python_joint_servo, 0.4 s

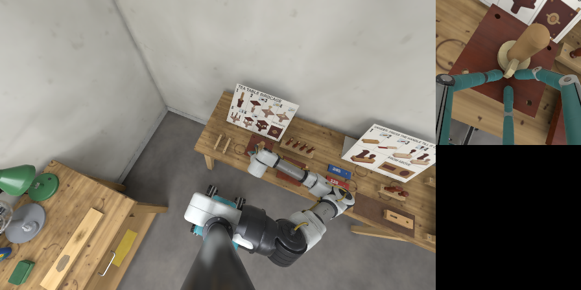R joints 53 43 -81 130 -156 91 -6, 450 -92 927, 58 -3 -82, -4 -100 0, 21, tips 0 -17 200, 15 9 199, -15 9 199. Torso joints 484. Base. Camera 28 14 1983, 33 14 -93, 38 -93 0
arm.servo_j([0.931, 0.746, -1.409, 2.263, -2.725, 1.592, -0.099])
arm.gripper.move(0.021)
arm.move_thumb(0.000, -0.017, 0.200)
arm.move_index(0.015, 0.009, 0.199)
arm.move_middle(-0.015, 0.009, 0.199)
torso.move(0.484)
base.move(0.000, 0.000, 0.000)

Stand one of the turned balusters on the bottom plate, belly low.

arm.servo_j([0.994, 0.825, -1.367, 2.335, -2.549, 1.594, -0.196])
arm.gripper.move(0.043)
arm.move_thumb(0.000, -0.028, 0.200)
arm.move_index(0.024, 0.014, 0.199)
arm.move_middle(-0.025, 0.014, 0.199)
